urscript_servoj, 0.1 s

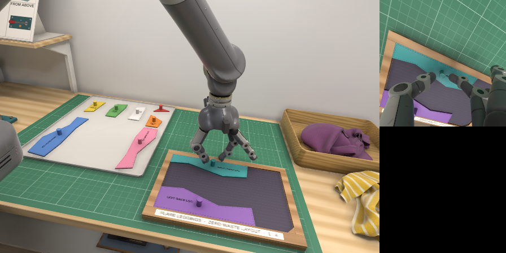R joints 61 41 1 98 -13 45 1, 347 -514 57, 2 -5 -100, 31 -95 6, 29, tips 0 -28 175, 30 113 167, 0 24 178, -30 113 166. Torso joints 710. Camera -227 -450 485, 86 3 -50, 8 -99 8
servoj([1.0686, 0.7143, 0.0149, 1.7031, -0.2321, 0.7781, 0.0223])
rq_move(206)
set_thumb([0.000, -0.028, 0.175])
set_index([0.030, 0.113, 0.167])
set_middle([0.000, 0.024, 0.178])
set_ring([-0.030, 0.113, 0.166])
set_torso([0.710])

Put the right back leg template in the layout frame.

servoj([1.0587, 0.6682, 0.0119, 1.7217, -0.2380, 0.8116, 0.0182])
rq_move(207)
set_thumb([0.000, -0.027, 0.176])
set_index([0.030, 0.123, 0.158])
set_ring([-0.030, 0.123, 0.158])
